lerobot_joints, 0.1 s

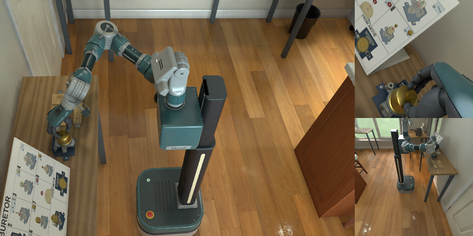R joints 108 39 -95 116 77 -65 53, 502 7 981, 0 1 -100, 86 50 0, 26, tips 15 27 124, 24 67 126, 6 67 125, -10 40 64, -22 39 59. Torso joints 591. Base. Camera 217 815 2193, -13 -58 -81, -99 9 9
{"j1.pos": 108.1, "j2.pos": 39.1, "j3.pos": -95.4, "j4.pos": 116.4, "j5.pos": 76.6, "j6.pos": -64.6, "j7.pos": 53.2, "grip.pos": 27, "thumb_x.pos": 14.7, "thumb_y.pos": 26.8, "thumb_z.pos": 123.9, "index_x.pos": 23.5, "index_y.pos": 67.1, "index_z.pos": 125.8, "middle_x.pos": 5.8, "middle_y.pos": 67.4, "middle_z.pos": 125.2, "ring_x.pos": -9.9, "ring_y.pos": 40.1, "ring_z.pos": 64.5, "little_x.pos": -21.5, "little_y.pos": 39.1, "little_z.pos": 59.4, "t1.pos": 590.8, "forward.pos": 0.0, "left.pos": 0.0, "turn_left.pos": 0.0}

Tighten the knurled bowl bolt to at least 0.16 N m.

{"j1.pos": 103.6, "j2.pos": 42.0, "j3.pos": -91.5, "j4.pos": 111.1, "j5.pos": 91.2, "j6.pos": -57.4, "j7.pos": 18.6, "grip.pos": 27, "thumb_x.pos": 14.0, "thumb_y.pos": 26.9, "thumb_z.pos": 123.9, "index_x.pos": 23.7, "index_y.pos": 67.7, "index_z.pos": 125.8, "middle_x.pos": 5.8, "middle_y.pos": 66.7, "middle_z.pos": 125.2, "ring_x.pos": -9.9, "ring_y.pos": 40.1, "ring_z.pos": 65.4, "little_x.pos": -21.3, "little_y.pos": 39.2, "little_z.pos": 59.7, "t1.pos": 590.8, "forward.pos": 0.0, "left.pos": 0.1, "turn_left.pos": 0.0}
